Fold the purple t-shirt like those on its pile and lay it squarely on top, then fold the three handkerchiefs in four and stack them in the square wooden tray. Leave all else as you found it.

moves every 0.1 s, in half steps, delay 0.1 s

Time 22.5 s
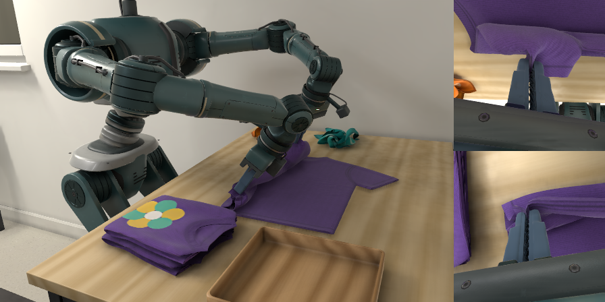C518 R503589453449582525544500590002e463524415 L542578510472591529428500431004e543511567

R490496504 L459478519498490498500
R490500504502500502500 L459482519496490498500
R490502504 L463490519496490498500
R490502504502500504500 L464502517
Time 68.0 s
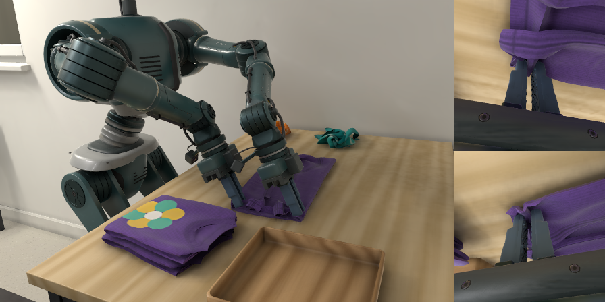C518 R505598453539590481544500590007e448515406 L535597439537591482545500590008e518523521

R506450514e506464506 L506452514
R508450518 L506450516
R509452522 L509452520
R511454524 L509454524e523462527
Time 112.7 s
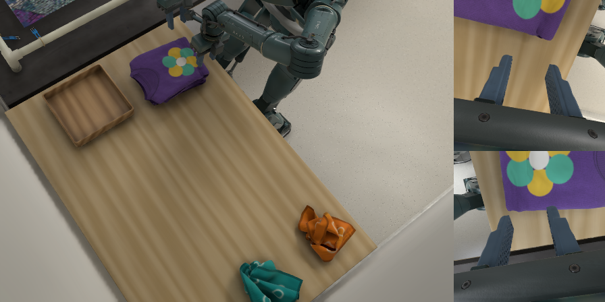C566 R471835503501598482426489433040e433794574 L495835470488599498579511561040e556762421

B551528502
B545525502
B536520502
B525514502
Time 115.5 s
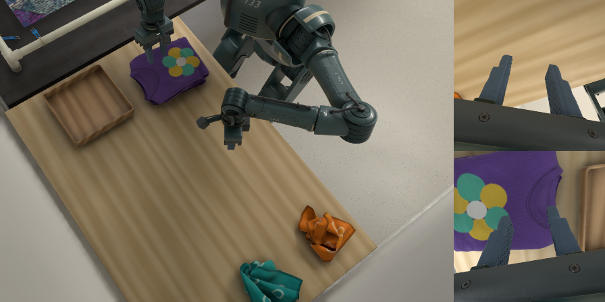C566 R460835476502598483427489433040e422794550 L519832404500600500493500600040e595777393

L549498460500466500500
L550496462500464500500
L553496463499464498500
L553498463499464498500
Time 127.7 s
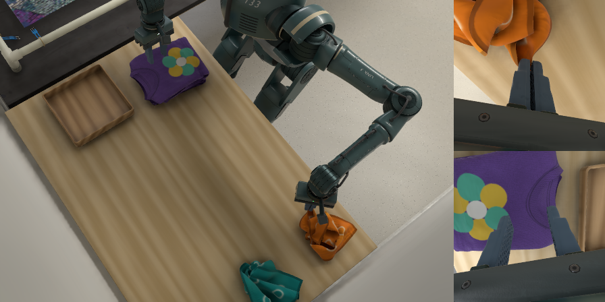C566 R460835476502598483427489433040e422794550 L575860366499600496403500523002e631798419

L488440502496520502500e501504502
L488438502496520502500e501510502
L487438500494520501500
L482438501495524503500
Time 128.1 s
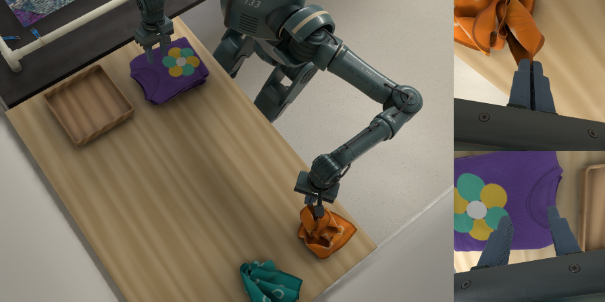C566 R460835476502598483427489433040e422794550 L572846366497600493407500537002e631799419

L478438505494528506500
L471434509493530508500
L463432511493530508500
L457432514495530507500
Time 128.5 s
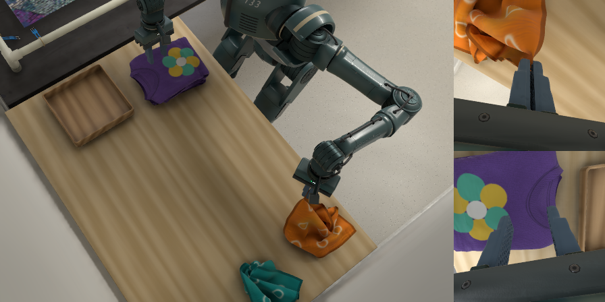C566 R460835476502598483427489433040e422794550 L567832368490599489417498555002e630798417

L454434516494528506500
L449432519493530508500
L445432520493530508500
L444434523493530508500
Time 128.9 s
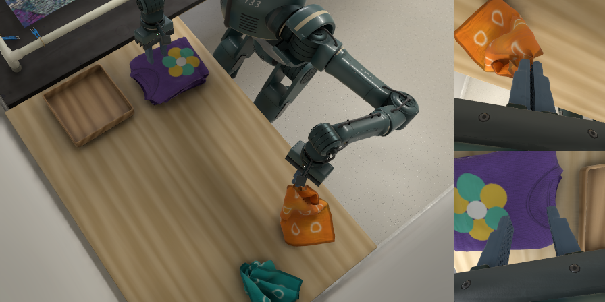C566 R460835476502598483427489433040e422794550 L558819371484598487429497570002e626796413

L443438524493530508500
L442440527493530508500
L444442526493530508500
L445446525493530508500
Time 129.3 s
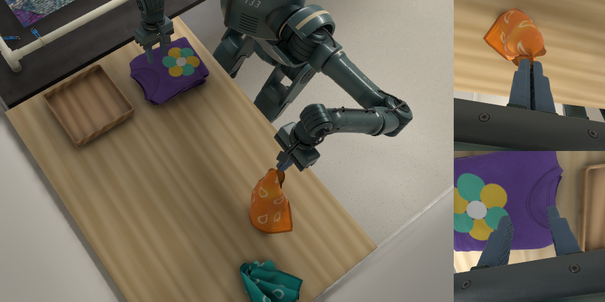C566 R460835476502598483427489433040e422794550 L544804377474596486449498586002e618792404

L445450525495530507500
L444454528496528509500
L443456529497526511500
L438456533498528513500
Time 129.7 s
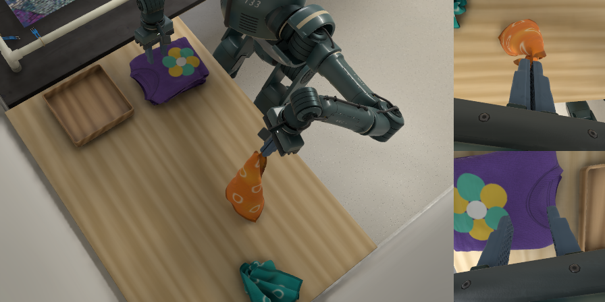C566 R460835476502598483427489433040e422794550 L533793382465593489468499595002e610787399

L434456538500528513500
L431456541500528513500e459468483
L433458541499526512500
L435460540499526512500
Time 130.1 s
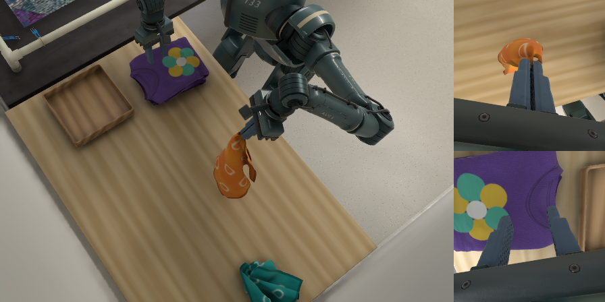C566 R460835476502598483427489433040e422794550 L519784391456590497488498599002e601781395

L437466539500528513500
L447472533500528513500
L458476527498526513500
L467482520498526513500
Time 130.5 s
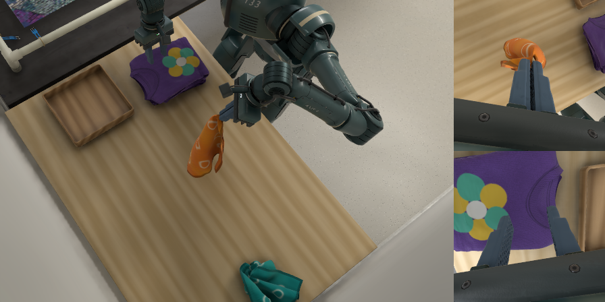C566 R460835476502598483427489433040e422794550 L506777398448585506509498600002e593777392

L480488513499526512500
L491496505
L498500501499504503500
hold
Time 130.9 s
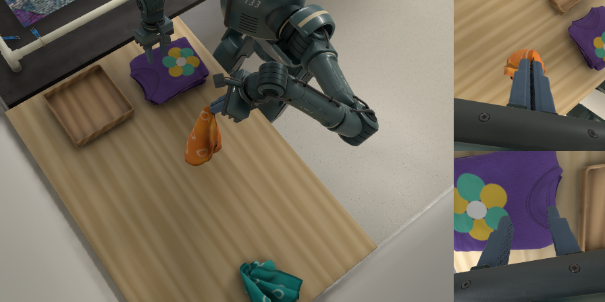C566 R460835476502598483427489433040e422794550 L502775401444582513523500597002e592777392

hold
hold
hold
hold
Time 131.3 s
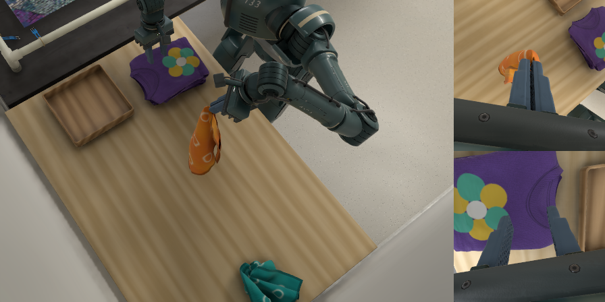C566 R460835476502598483427489433040e422794550 L502775401444582513523500597002e592778392

hold
hold
hold
hold
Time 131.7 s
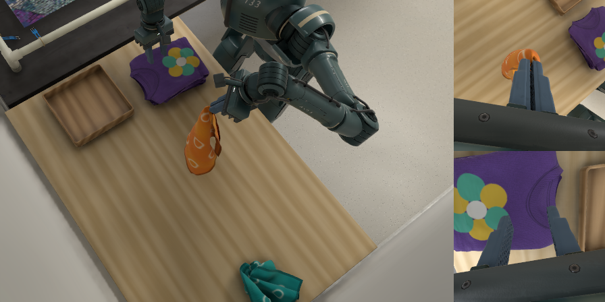C566 R460835476502598483427489433040e422794550 L502775401444582513523500597002e592778392

hold
hold
hold
hold
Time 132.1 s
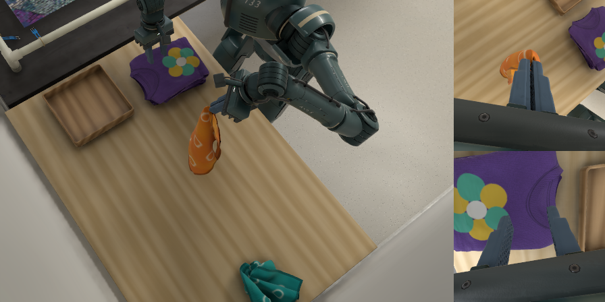C566 R460835476502598483427489433040e422794550 L502775401444582513523500597002e592778392

hold
hold
hold
hold
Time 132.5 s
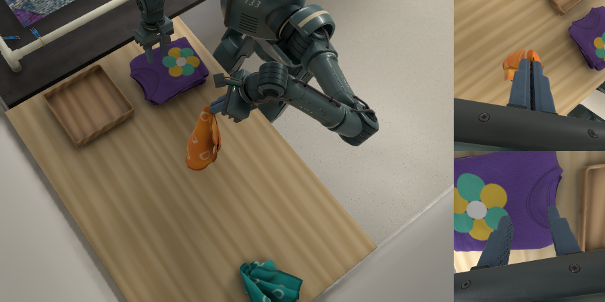C566 R460835476502598483427489433040e422794550 L502775401444582513523500597002e592778392

hold
hold
hold
hold
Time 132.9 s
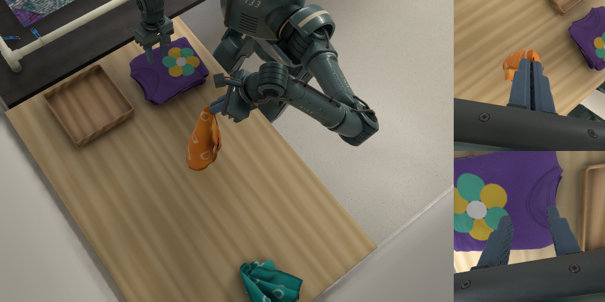C566 R460835476502598483427489433040e422794550 L502775401444582513523500597002e592778392

hold
hold
hold
hold
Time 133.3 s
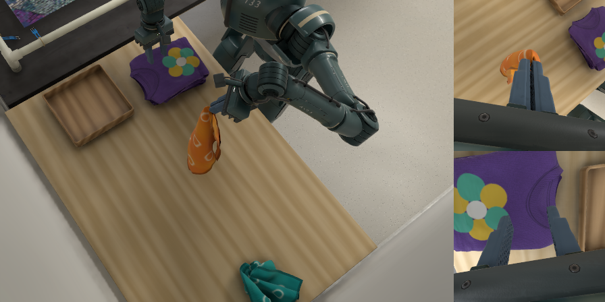C566 R460835476502598483427489433040e422794550 L502775401444582513523500597002e592778392

hold
hold
hold
hold
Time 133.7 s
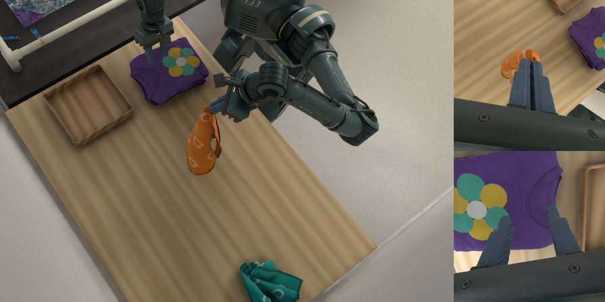C566 R460835476502598483427489433040e422794550 L502775401444582513523500597002e592778392

hold
hold
hold
hold
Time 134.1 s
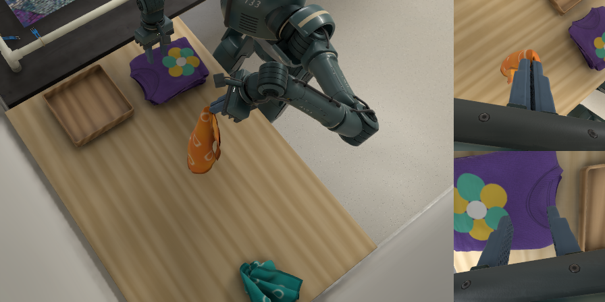C566 R460835476502598483427489433040e422794550 L502775401444582513523500597002e592778392

hold
hold
hold
hold
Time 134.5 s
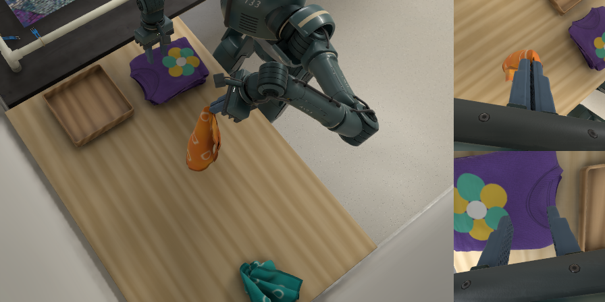C566 R460835476502598483427489433040e422794550 L502775401444582513523500597002e592778392

hold
R504498495496502497500 L500498500512492493500
R506494490492504493500 L498498501523482488500
R507492487491504491500 L498500501526476486500
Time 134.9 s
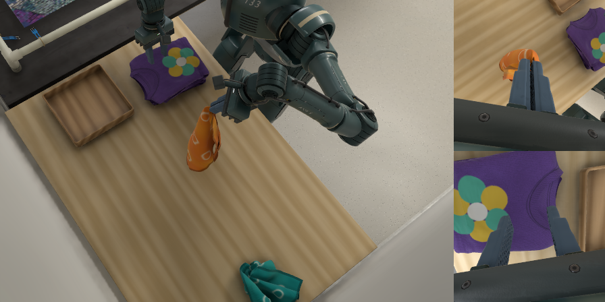C566 R461834475504598480426489434040e422794551 L502775401447583516516491598002e590777392

R508494489491504491500 L500500500525476487500
R508494489491504491500 L501500502526476486500
R508494489491504491500 L498500501525478484500e488488499
R509494486490504490500 L498500501525478484500
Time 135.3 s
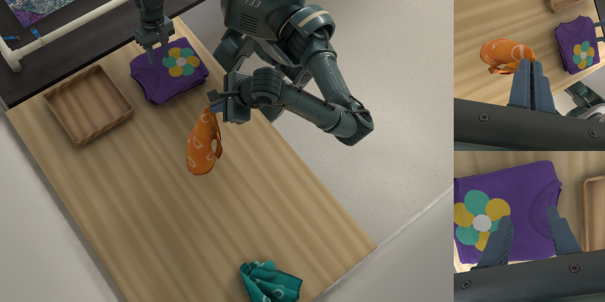C566 R462833473509596473423490437040e422796552 L502775401453585523497472596002e587775391

R509494486490504490500 L500498500526476486500
R509494486491504491500 L501500502526476486500
R509494488491504491503 L498500501526476486500
R509496488491504491500 L498500501526476486500
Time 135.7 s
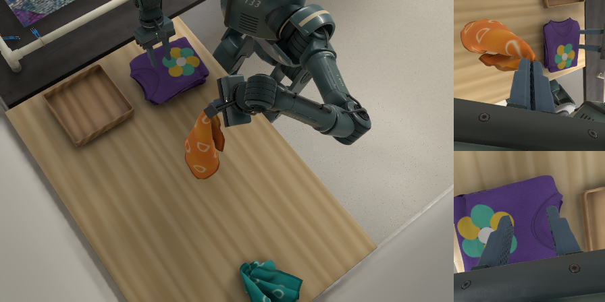C566 R464832470515593466421491440041e422798553 L502774401457585532477456587002e585774391

R509496486491504491500 L498500501526476486500
R509496486491504491500 L500500500525476484500
R509494486491504491500 L498500501525476484500
R509496486491504491500 L499498503526476486500
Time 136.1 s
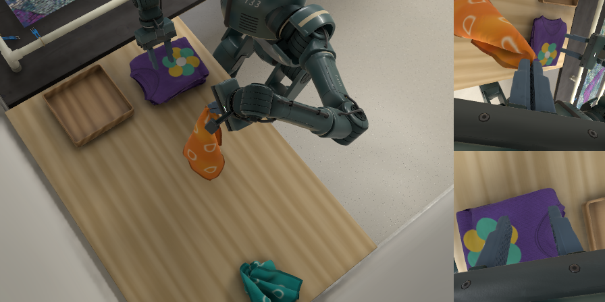C566 R466831467520589460418492443043e422800554 L502774401460582541457444571002e584774391

R510496485491504491500 L499498503526476486500
R510496485491504491500 L500500500525476487500
R510496485491504491500 L500500500525476487500
R510498485491504491500 L500500500526476486500e505498502
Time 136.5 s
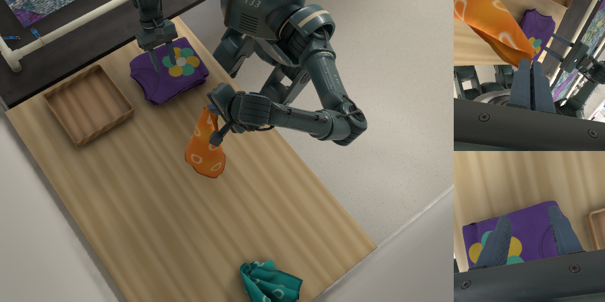C566 R468830464523586454416494446043e423801555 L502774401461578548441438553002e583774391

R511498487491504491500 L498500501526478486500
R510498485489504492500 L498498501521478484500
R512498484489504492500 L499498503518480483500
R514498483489504492500 L499498503517480482500
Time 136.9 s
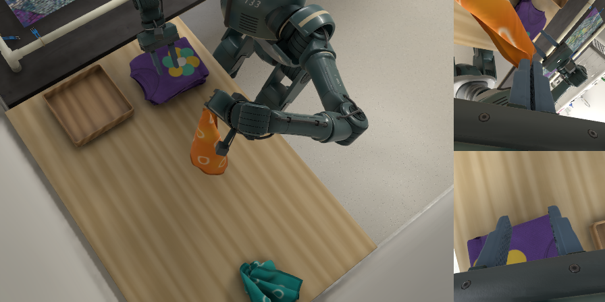C566 R471830461527580446414495449043e423805555 L502774402461574555426439528002e584774391

R515498481488504495500 L499500503517480482500
R515498478489504492500 L499500503516480483500
R515498478489504492500 L496498502517480484500
R515498478490504494500 L496498502517480484500
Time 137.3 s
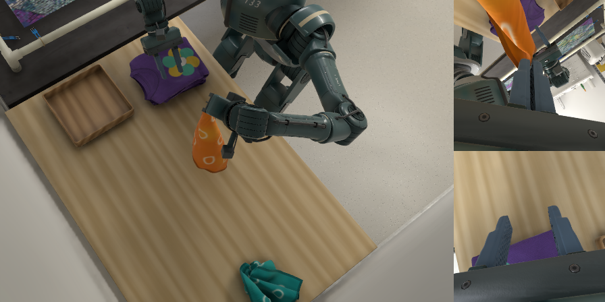C566 R474829456530573439412496452043e424808554 L501774402462572558415447509002e583774391

R515500478490504494500 L499500503516480483500
R515500478489504492500 L499500503517480482500
R515498478487504493500 L499498503517480482500
R515498478488504495500 L496498502516480483500
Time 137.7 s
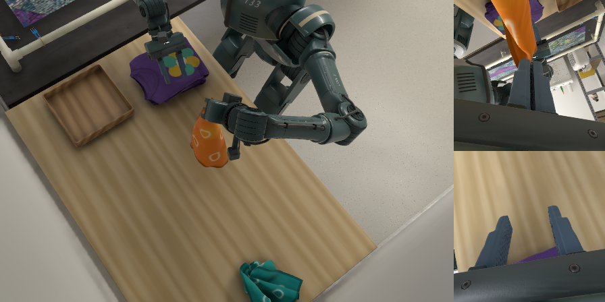C566 R477829451531567432411496455043e425812552 L501774403462569562409459490002e583774391

R516498480490504494500 L498498501517480484500
R515498481489504492500 L499498503518480483500
R513498482489504492500 L499500503517478482500
R512500484489504492500e505514497 L498500501516478483500e506494503
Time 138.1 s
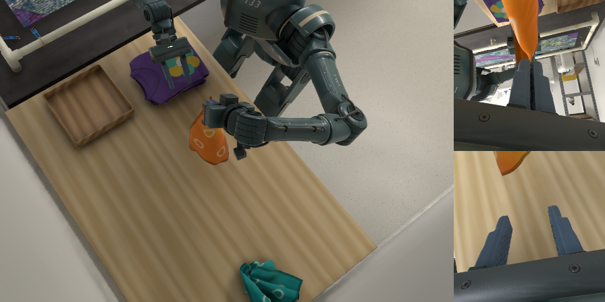C566 R480829447532560426409498458043e426816550 L501773403462566564408474472002e583774391

R511500487489504492500 L498498501516480483500
R509498488490504494500 L499498503516480483500
R508498489490504494500 L499500503517480484500
R505500493489506492500 L500500500517480484500
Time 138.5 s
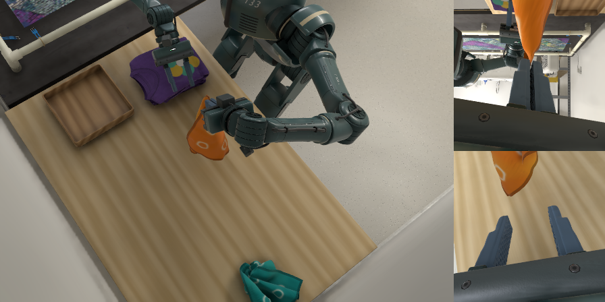C566 R483828444533552421408499461043e427819550 L500773404460563566411490456002e585774391

R503500496490504494500 L500500500517482484500
R499500498494502497500 L498500501510488490500
R500500500
hold
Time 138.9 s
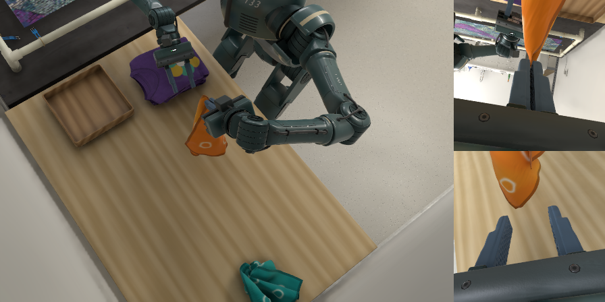C566 R483828444533547418407500463043e428822552 L500773404459561567415500448002e585774391

hold
hold
hold
hold
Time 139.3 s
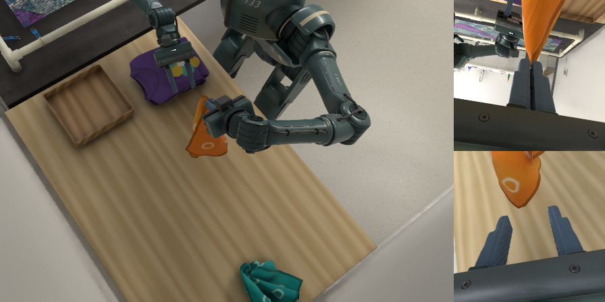C566 R483828444533547418407500463043e428822552 L500773404459561567415500448002e585774391

hold
hold
hold
hold
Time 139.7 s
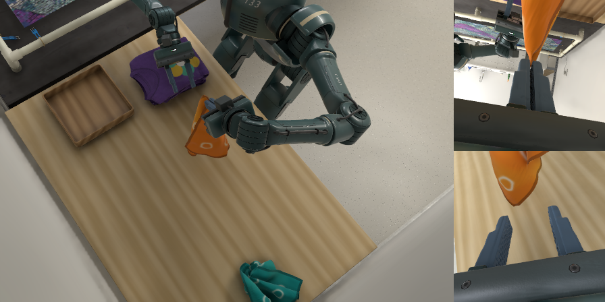C566 R483828444533547418407500463043e428822552 L500773404459561567415500448002e585774391

hold
hold
hold
hold
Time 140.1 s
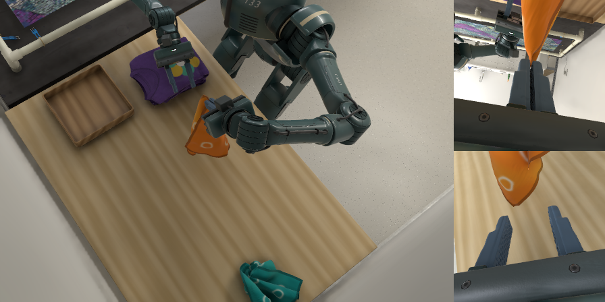C566 R483828444533547418407500463043e428822552 L500773404459561567415500448002e585774391

hold
hold
hold
hold
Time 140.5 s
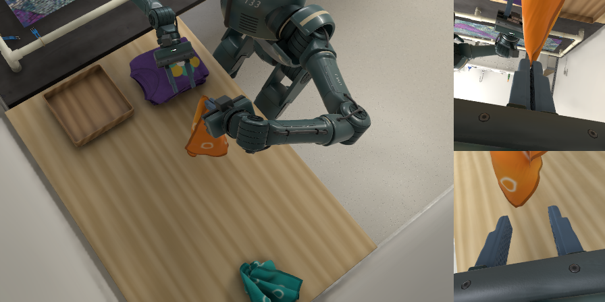C566 R483828444533547418407500463043e428822552 L500773404459561567415500448002e585774391

hold
R486496469494490501500
R472490440490480503500
R468488428488476504500
R470490432488476504497
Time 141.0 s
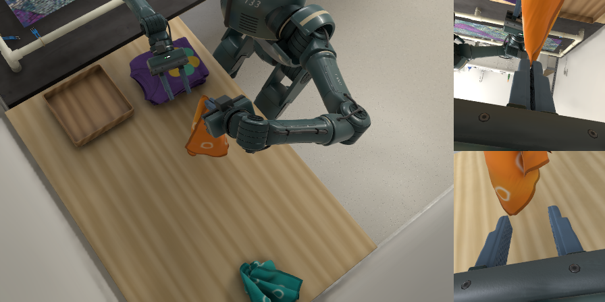C566 R479827434542543420412497452043e427819546 L500773404459561567415500448002e585774391

R472490436487476505500
R476492438487476505500
R483496443487474505500
R488496448488474504500
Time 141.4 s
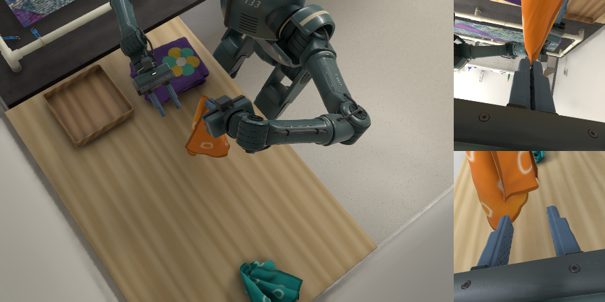C566 R474825421555537425423489438040e431820534 L500773404459561567415500448002e585774391

R492496452488476504500
R498498454487476505497
R505500459487476505500
R511500465488478504500
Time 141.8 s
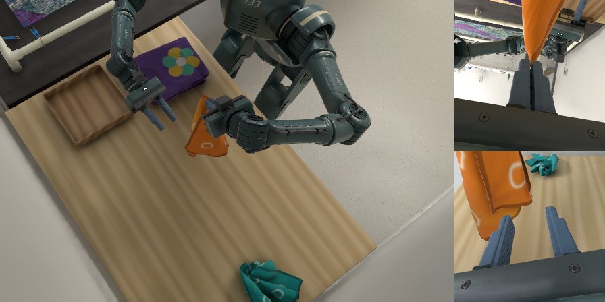C566 R474825411567533434436481426037e437822521 L500773404459561567415500448002e585774391

R515500469492486502500
R519504472
R520506473
R521506475
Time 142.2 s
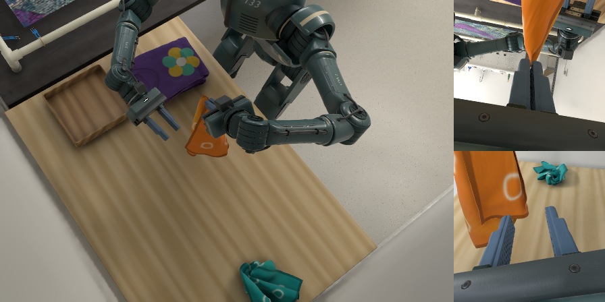C566 R477826405571531437441478422037e442822513 L500773404459561567415500448002e585774391

R521508475
R522512477
R525514480
R526516481
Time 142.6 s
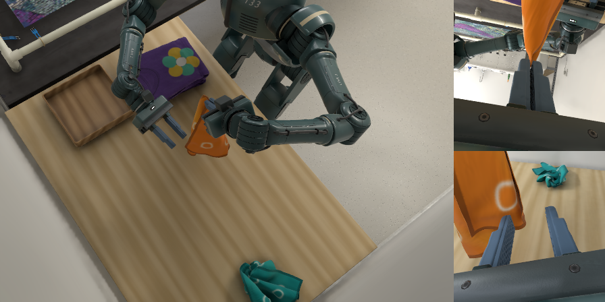C566 R482828400571531437441478423037e446822509 L500773404459561567415500448002e585774391

R529516482
R527516483
R519510490
hold
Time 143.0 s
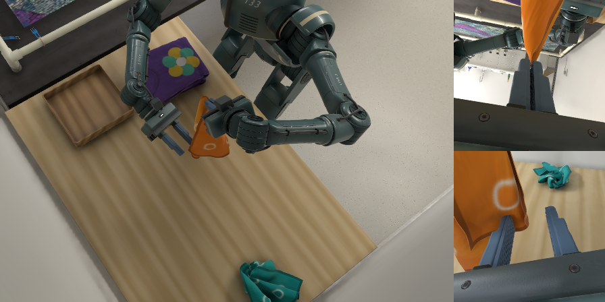C566 R488831396571531437441478423037e449823506 L500773404459561567415500448002e585774391

hold
hold
hold
hold
